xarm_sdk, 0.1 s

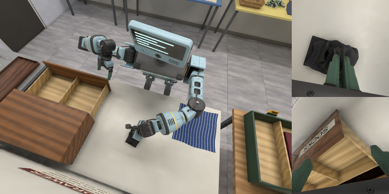R 317 -358 220, 32 -19 -93, 51 86 0, 110. L 601 -33 93, -11 -37 -92, -99 11 8, 6. Base. Camera 839 70 969, -50 -11 -86, -29 96 5
right.set_servo_cartesian([317.3, -358.0, 220.4, 179.8, 21.8, 149.2])
right.set_gripper_position(849)
left.set_servo_cartesian([600.9, -32.8, 93.1, 175.0, -22.4, -94.2])
left.set_gripper_position(46)
base.move(0.0, 0.0, 0.0)

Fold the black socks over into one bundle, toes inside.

right.set_servo_cartesian([317.3, -358.0, 220.3, 179.8, 21.8, 149.2])
left.set_servo_cartesian([625.0, -34.9, 71.0, 173.5, -22.4, -92.1])
left.set_gripper_position(33)
base.move(0.1, 0.0, 0.0)
